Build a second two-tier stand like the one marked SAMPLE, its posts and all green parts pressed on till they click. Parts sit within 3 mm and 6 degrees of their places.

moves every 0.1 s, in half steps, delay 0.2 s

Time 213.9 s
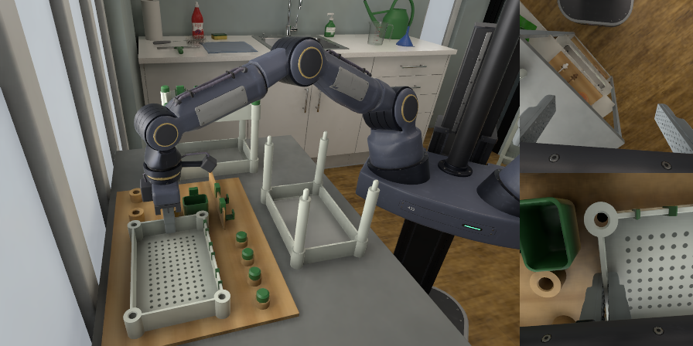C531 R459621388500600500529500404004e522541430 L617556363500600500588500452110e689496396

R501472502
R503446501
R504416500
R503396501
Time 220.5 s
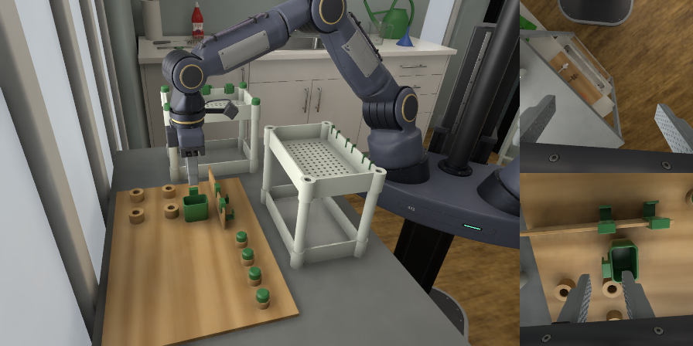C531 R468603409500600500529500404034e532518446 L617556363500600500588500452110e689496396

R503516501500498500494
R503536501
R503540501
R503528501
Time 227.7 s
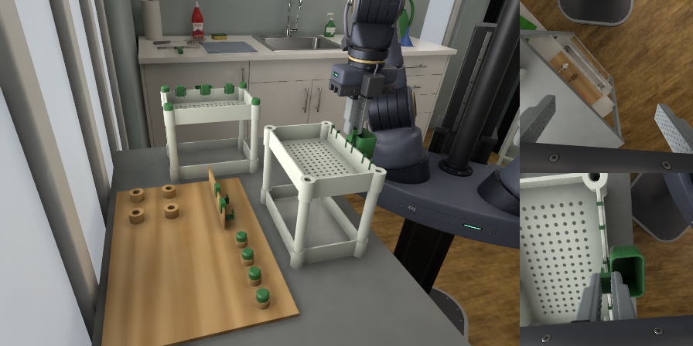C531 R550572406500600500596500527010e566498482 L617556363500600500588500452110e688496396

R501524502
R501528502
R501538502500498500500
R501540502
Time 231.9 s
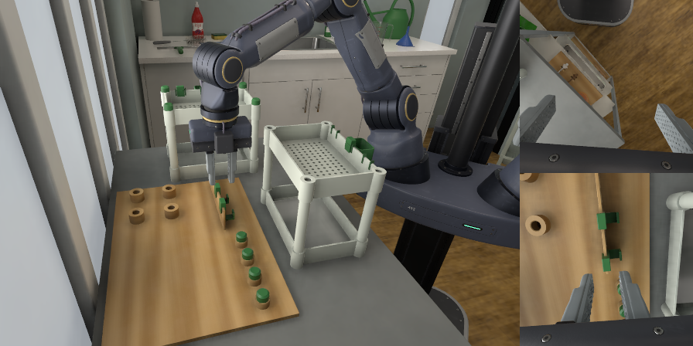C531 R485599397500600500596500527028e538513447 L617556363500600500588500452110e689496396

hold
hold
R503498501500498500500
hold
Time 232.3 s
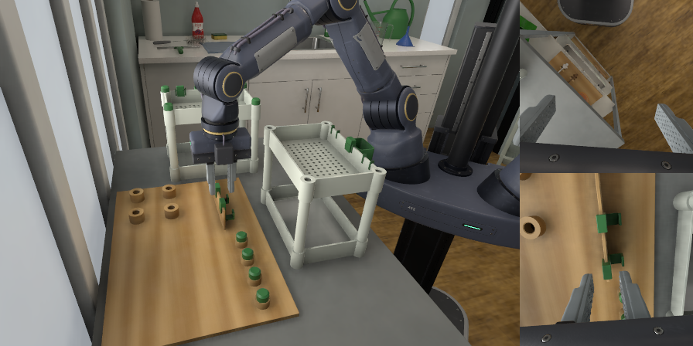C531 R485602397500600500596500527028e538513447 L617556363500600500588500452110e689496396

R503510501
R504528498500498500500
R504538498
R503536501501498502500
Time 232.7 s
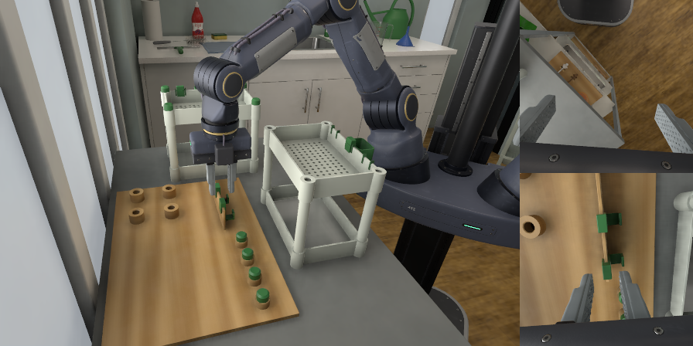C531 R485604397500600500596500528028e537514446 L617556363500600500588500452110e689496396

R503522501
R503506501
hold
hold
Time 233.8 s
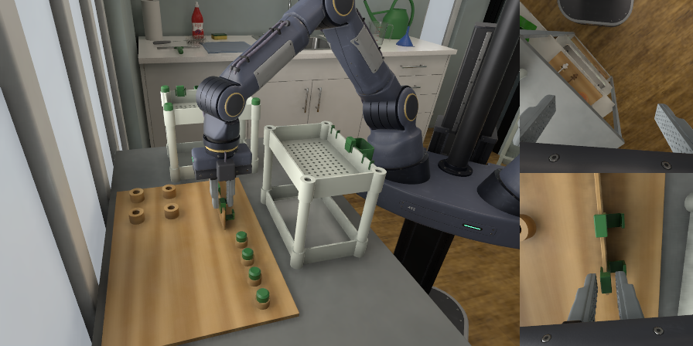C531 R486610397500600500596500529011e536515445 L617556363500600500588500452110e689496396

R503488501
R503468501
R503452501
R501446502
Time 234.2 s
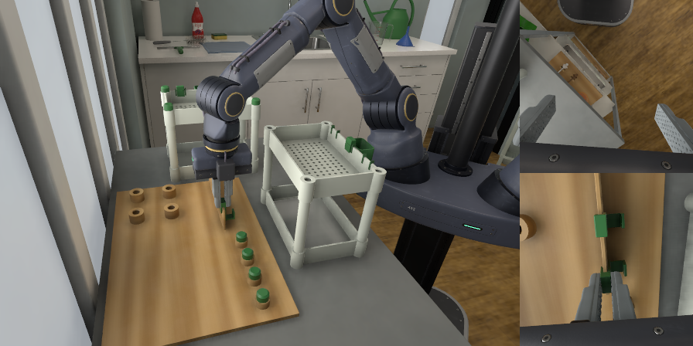C531 R486609397500600501596500529010e537515446 L617556363500600500588500452110e689496396

R501440502
R502424499
R503410501
R503400501
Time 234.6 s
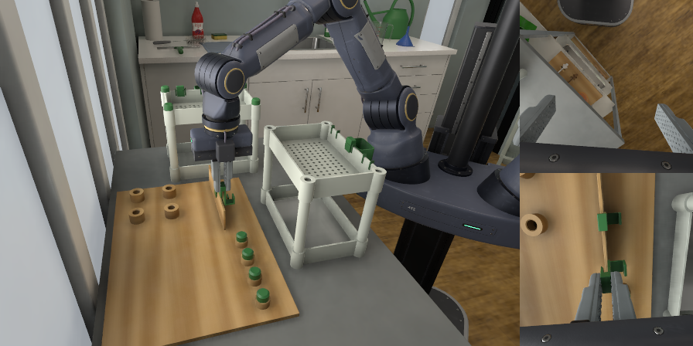C531 R486596397500600500596500529010e540511448 L617556363500600500588500452110e689496396

R512400501
R522402500
R541410497
R563424495
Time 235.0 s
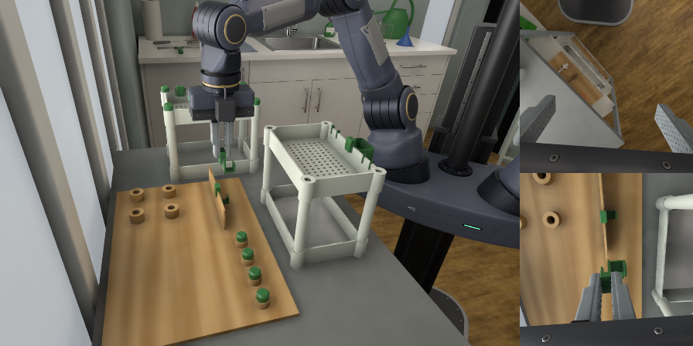C531 R487575397500600500596500529010e544508451 L617556363500600500588500452110e689496396

R580442494500502500500
R595464491
R601480490
R603488489
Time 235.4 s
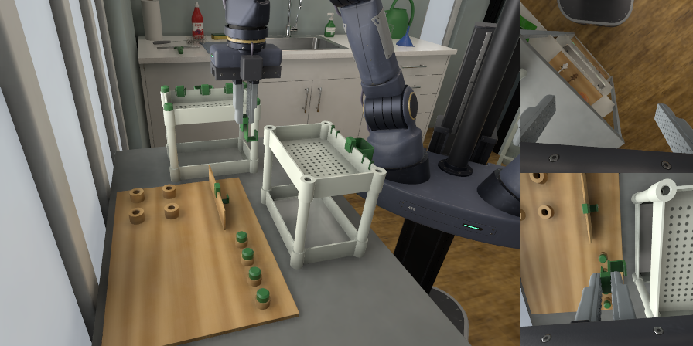C531 R501560395499600500596501528010e552502457 L617556363500600500588500452110e689496396

R603490489
R604492491502502499500
R602492492
R604492491
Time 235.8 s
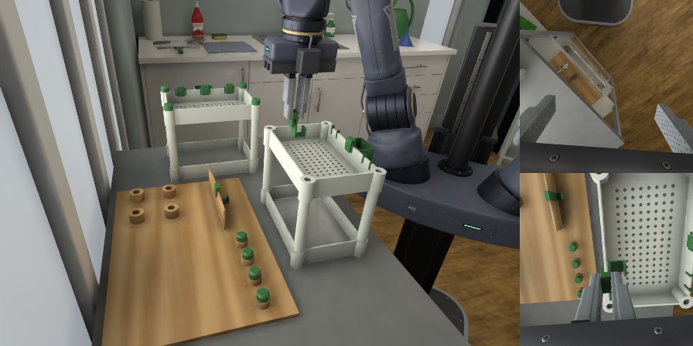C531 R524557393499600500596501528010e559499464 L617556363500600500588500452110e688496396

R603494489
R603496489499502498500
R579508493
R546530497
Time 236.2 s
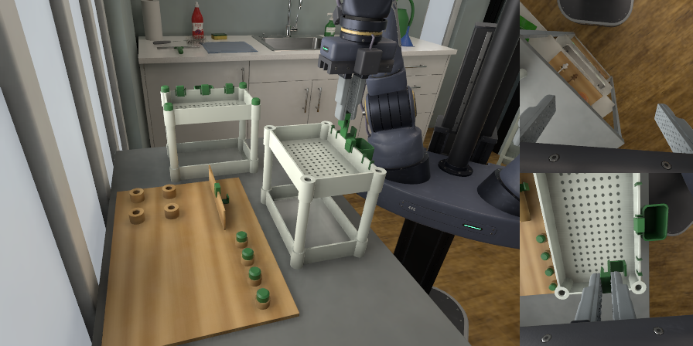C531 R546556391499600501596501527010e562498467 L617556363500600500588500452110e688496396

R516534501
R504516503
R501502502500500500500
hold
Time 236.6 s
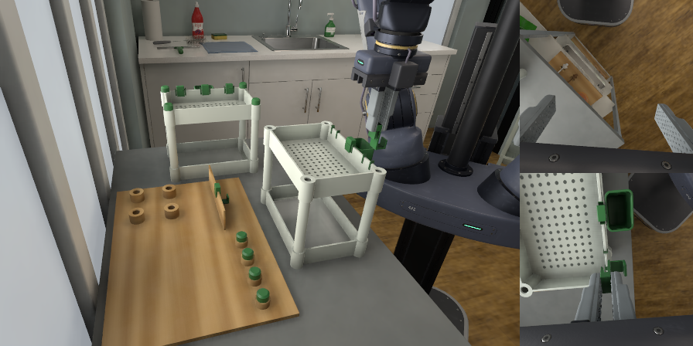C531 R555561390500600501596500527010e562498467 L617556363500600500588500452110e688496396

hold
R501510502
R501522502
R501524502
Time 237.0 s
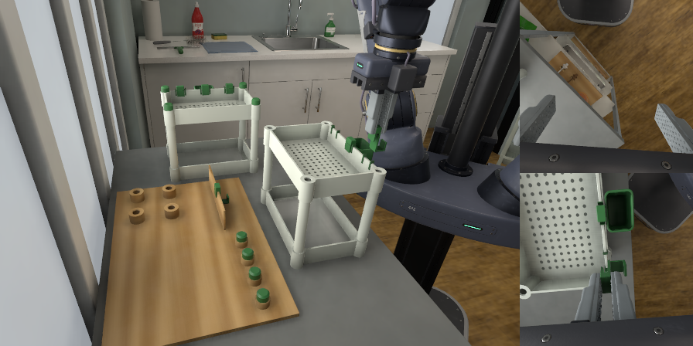C531 R555562390500600501596500527010e562498467 L617556363500600500588500452110e688496396

R501524502
R501528502
R501536502
R501538502
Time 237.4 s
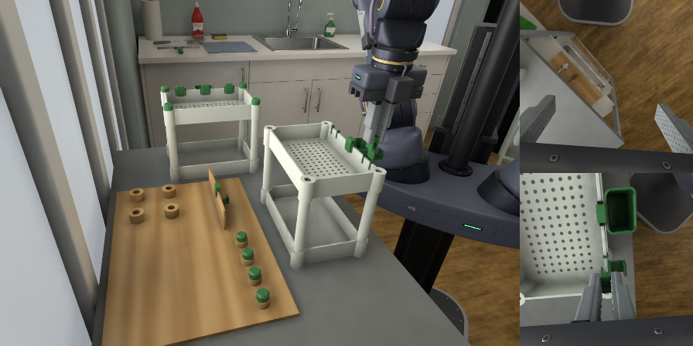C531 R555568390500600501596500527010e561498466 L618556363500600500588500452110e688496396

R501534502
R501530502
R501526502
R501530502
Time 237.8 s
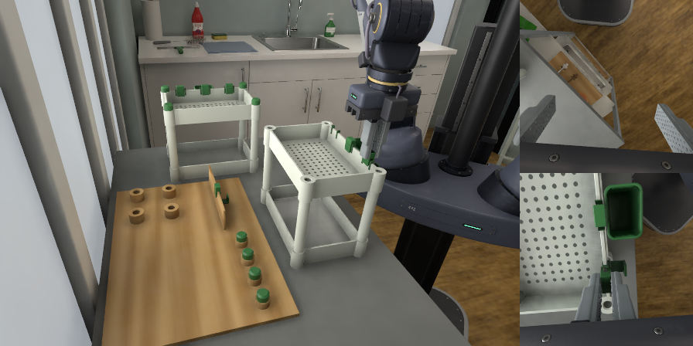C531 R555576390500600501596500527010e561498465 L617556363500600500588500452110e688496396

R501538502
R501540502
hold
hold
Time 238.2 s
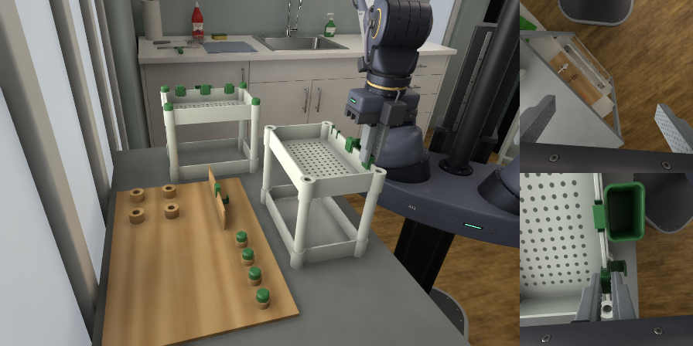C531 R555576390499600500596501527010e561498465 L618556364500600500588500452110e688496396

hold
R501524502
R501508502
R501500502
R501494502
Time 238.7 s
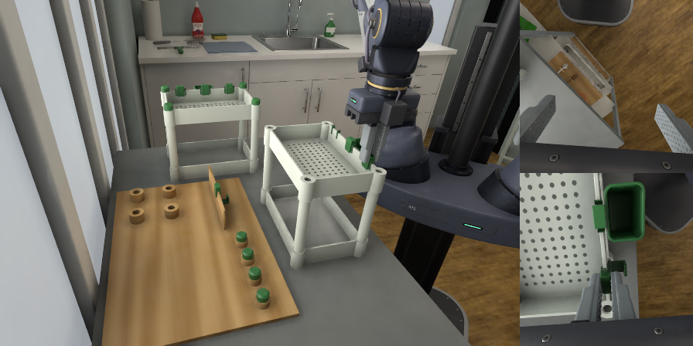C531 R555576390499600500596500527010e561498465 L618556363500600500588500452110e688496396

hold
hold
hold
R502496504500500500518
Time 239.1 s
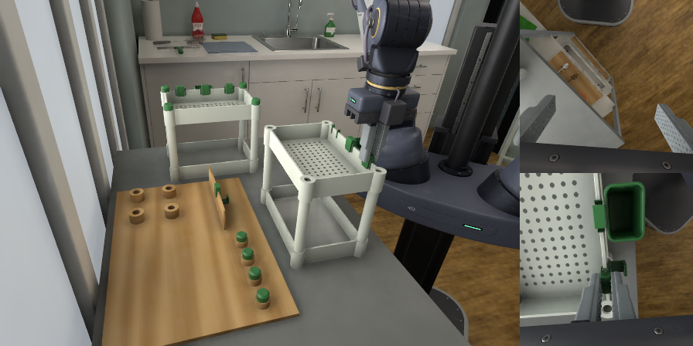C531 R555576390500600501596500527010e561498465 L617556363500600500588500452110e688496396

R501498502
hold
hold
hold
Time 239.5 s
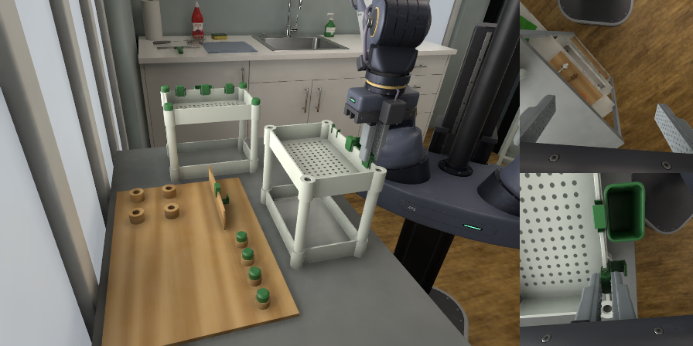C531 R555576390501600501596499527014e561498465 L617556363500600500588500452110e688496396

hold
R502496504
R502472504
R493450504
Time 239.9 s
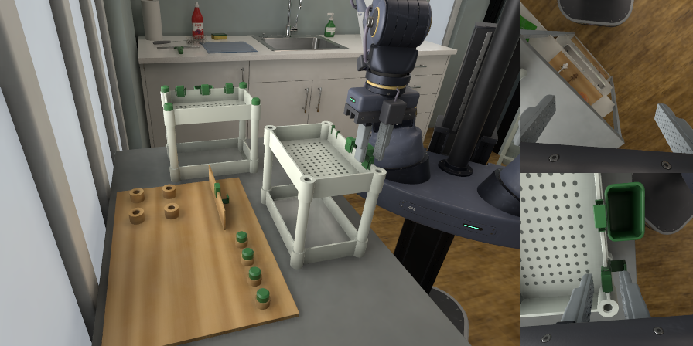C531 R555575390500600501596499527028e561498465 L617556363500600500588500452110e688496396

R462452513
R429468523
R411488528
R403506530498500501500
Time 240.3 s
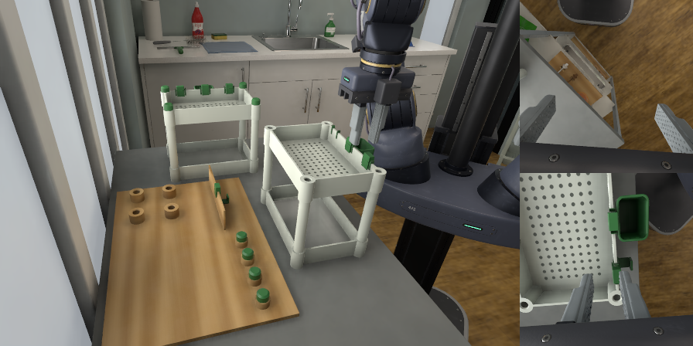C531 R546566392500600501596499527028e561498468 L618556363500600500588500452110e688496396

R403512530
R401512531
R403514530
R399514532
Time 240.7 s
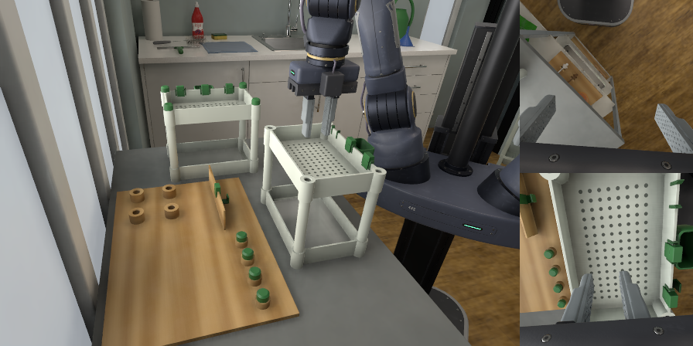C531 R525568398501600500596499527028e559499468 L617556363500600500588500452110e688496396

R402512533
R404514532
R407522528
R408534527
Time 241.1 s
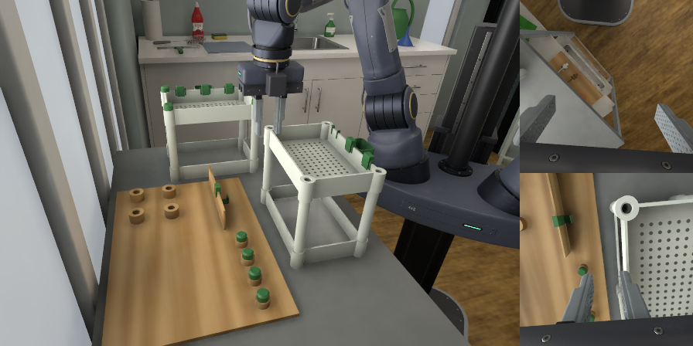C531 R503571405501600500596499527028e554501463 L617556363500600500588500452110e689496396

R421554525
R437572522
R456586516
R477592508
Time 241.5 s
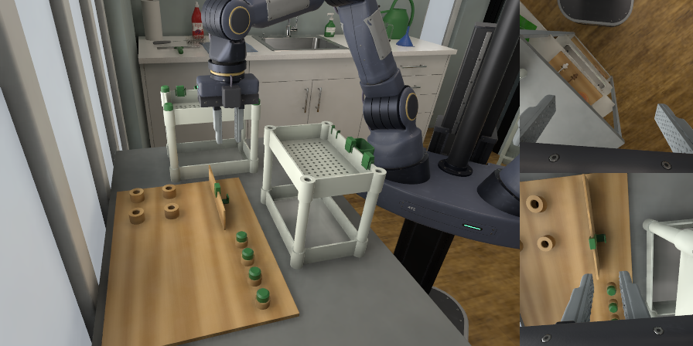C531 R485583410501600500596499527028e545506456 L617556363500600500588500452110e689496396

R493580504
R499558503
R503530501
hold
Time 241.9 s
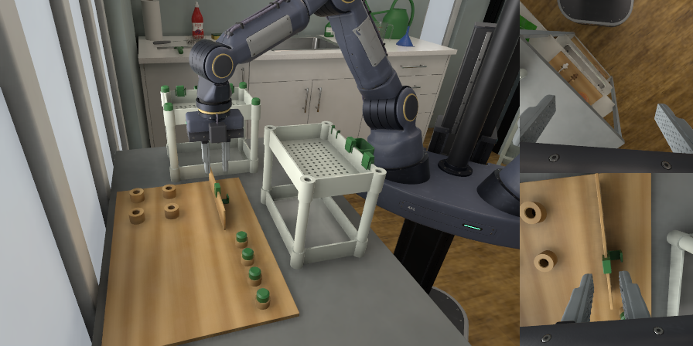C531 R481600411500600500596500527028e540510453 L617556363500600500588500452110e689496396

hold
hold
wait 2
R503518501498496501500
R503538501498494501500
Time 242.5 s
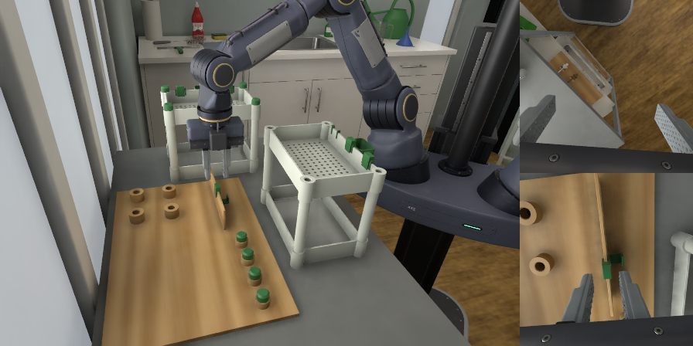C531 R481602411500600500596500527028e539511453 L617556363500600500588500452110e689496396

R503540501
R504530498
R502514499
R503504501
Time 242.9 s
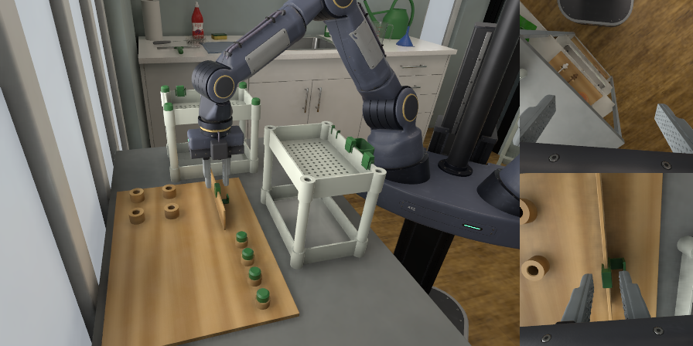C531 R481609411500600500596500529028e537513451 L617556363500600500588500452110e688496396

hold
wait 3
R501496502500500500472
hold
R503498501
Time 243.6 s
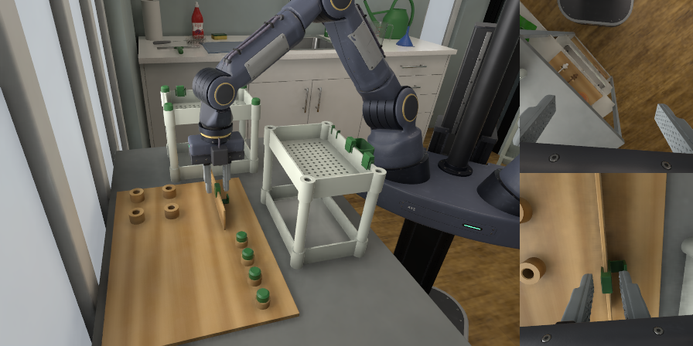C531 R481610411500600500596500529028e537513451 L617556363500600500588500452110e689496396

hold
hold
hold
R503486501
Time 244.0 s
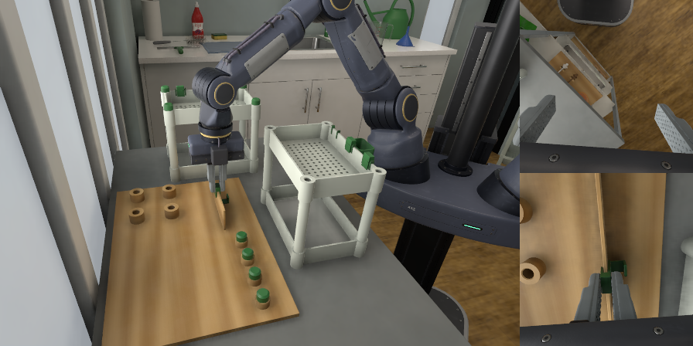C531 R481610411500600500596500529010e537513451 L617556363500600500588500452110e689496396

R503466501
R503450501
R503444501
R501432502
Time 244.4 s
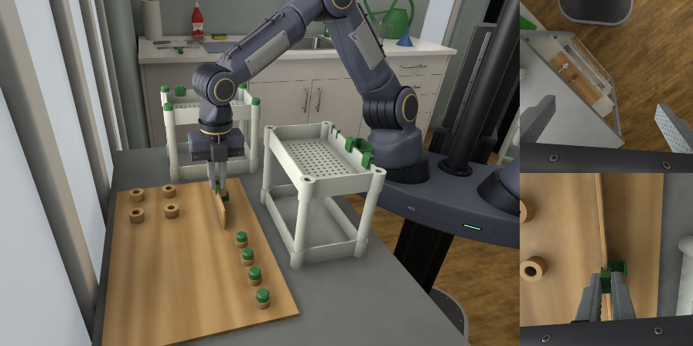C531 R481606411500600500596500529010e539511453 L617556363500600500588500452110e689496396

R501416502
R503402501
R507394501
R517394502
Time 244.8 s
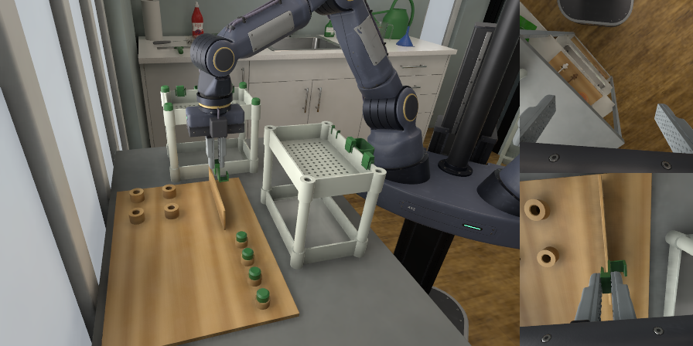C531 R481590411500600499596500529010e543508456 L617556363500600500588500452110e689496396

R532396506
R555410510
R577432514
R594452516
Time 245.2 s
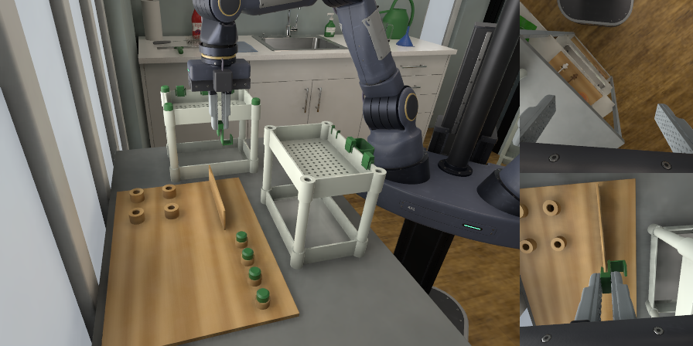C531 R486567412500600499596501529010e550503461 L617556363500600500588500452110e689496396

R605472520502502499500
R607486519
R607490519
R611492519499502498500
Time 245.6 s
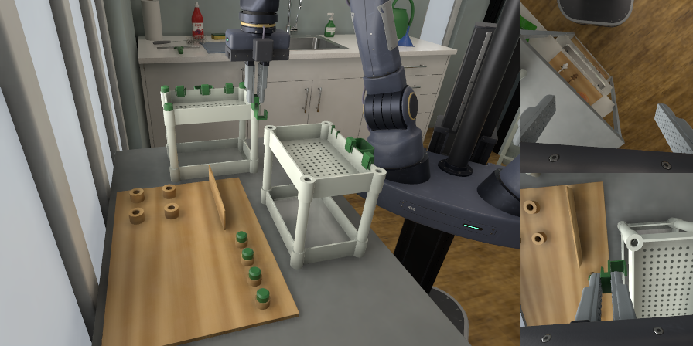C531 R507558416499600500596501528010e562498475 L617556363500600500588500452110e688496396

R609492520
R609494520
R607494519
R590508517
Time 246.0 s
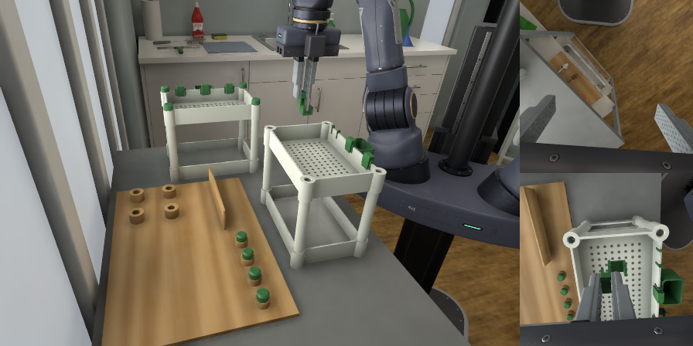C531 R530556420499600500596501527010e571499489 L617556363500600500588500452110e688496396

R552532509
R520536503
R505518502500502500500
R503502501500502500500
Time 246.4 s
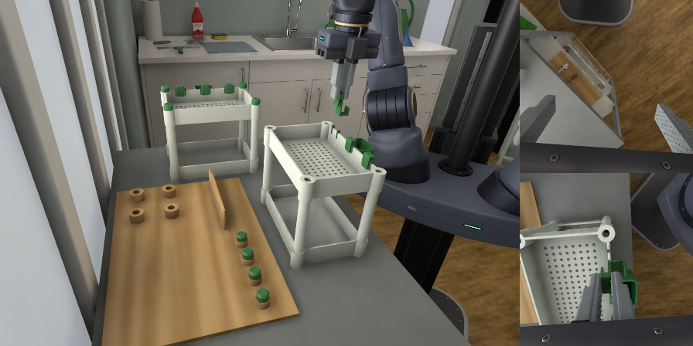C531 R546560423500600500596500528010e574500496 L618556363500600500588500452110e688496396

hold
hold
R501510502
R502522499
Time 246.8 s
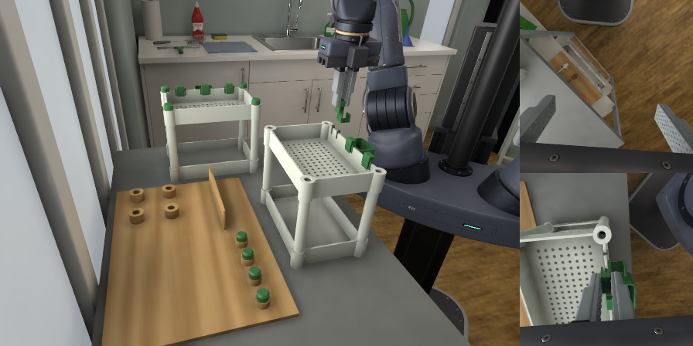C531 R546562423500600500596500527010e574500496 L617556363500600500588500452110e688496396

R502524499
R501524502
R501530502
R503536501
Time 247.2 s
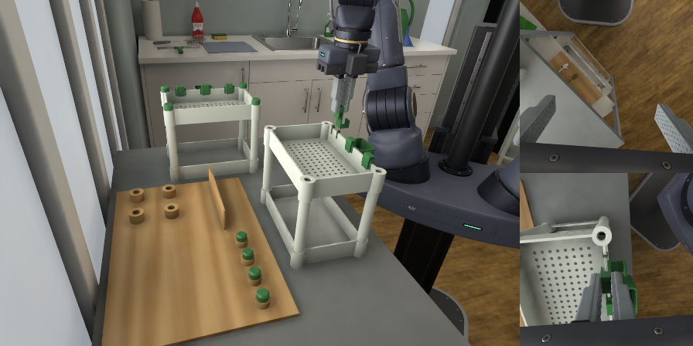C531 R546566422500600500596500527010e574500495 L617556363500600500588500452110e688496396

R503536501
R501534502
R501530502
R503526501
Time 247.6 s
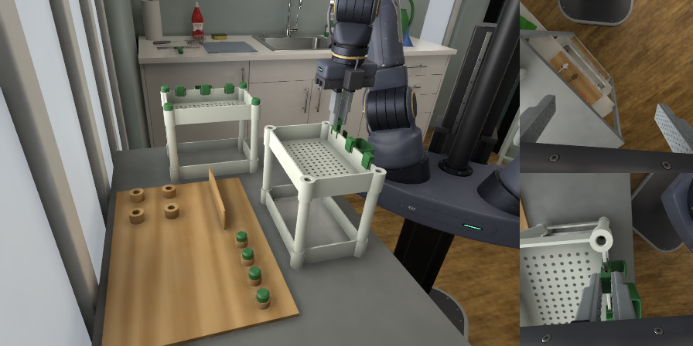C531 R546574422500600500596500527010e573500494 L617556363500600500588500452110e688496396

R503532501
R503540501
R501540502
hold
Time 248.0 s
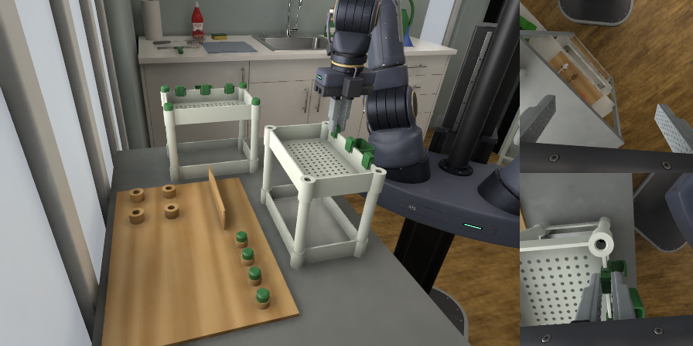C531 R546576422499600499596501527010e573499494 L618556364500600500588500452110e688496396

hold
hold
R501524502
R501508502
R501500502
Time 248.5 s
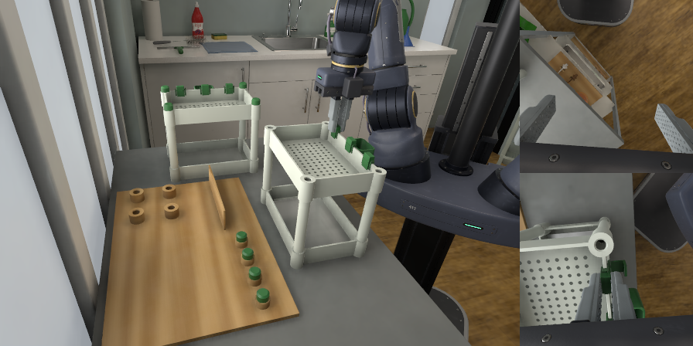C531 R546576423499600499596501527010e573500494 L618556364500600500588500452110e688496396

R503496501
R503494501
hold
hold
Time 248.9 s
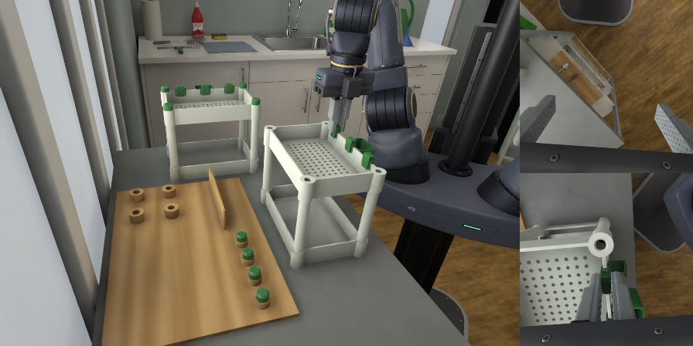C531 R546576422500600500596500527010e573500494 L617556363500600500588500452110e688496396

hold
R501498502498500501518
hold
R501500502
hold
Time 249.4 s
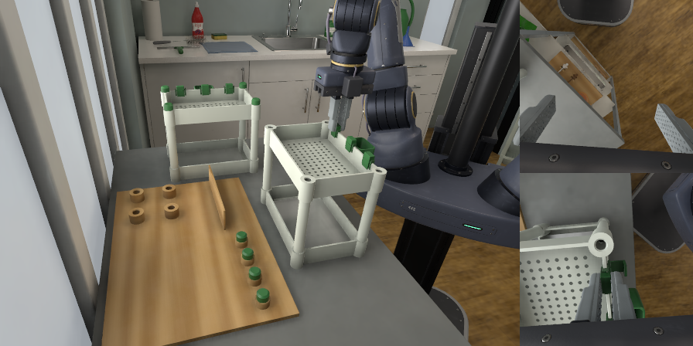C531 R546576423500600500596500527010e573500494 L617556363500600500588500452110e688496396

hold
hold
R502484499
R498460496
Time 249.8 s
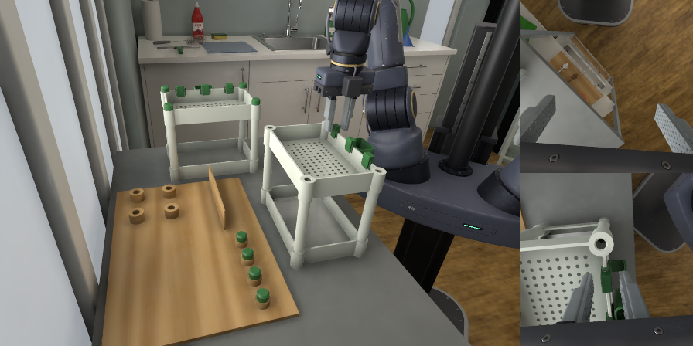C531 R546576423500600500596500527028e573500494 L617556363500600500588500452110e688496396

R479456482
R449474459500502500500
R427492441502504499500
R419498436500504500500
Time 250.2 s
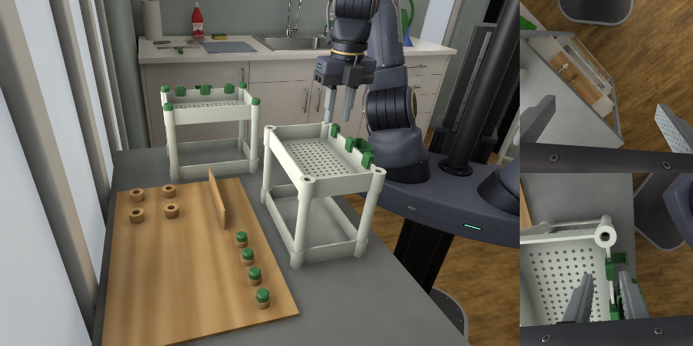C531 R542568419500600499596500526028e570499489 L618556363500600500588500452110e688496396

R422500437498504501500
R422500437498504501500
R422502437500504500500
R422504437501504502500
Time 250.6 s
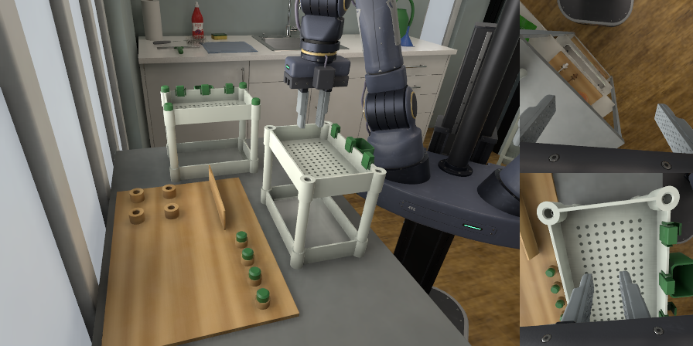C531 R525568405501600500597499523028e560498471 L617556363500600500588500452110e688496396

R422512437499504503500
R426524439498504501500
R434546446498504501500
R447568458499504503500
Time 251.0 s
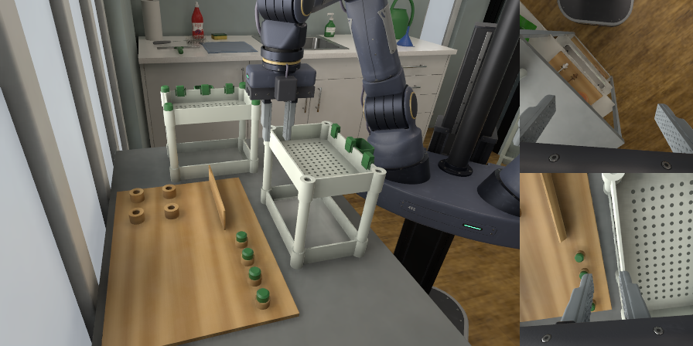C531 R507570391501600500598499521028e550504453 L617556363500600500588500452110e689496396

R465586471
R483596484
R495600494
R500602500
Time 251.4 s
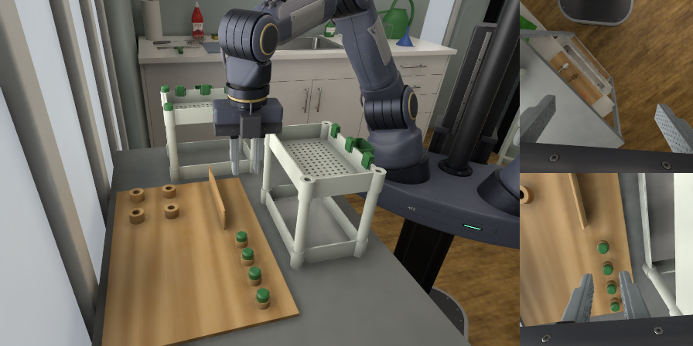C531 R497586382500600500598500518028e542511443 L617556363500600500588500452110e689496396

R501588502
R502568504
R504542503
R503516501
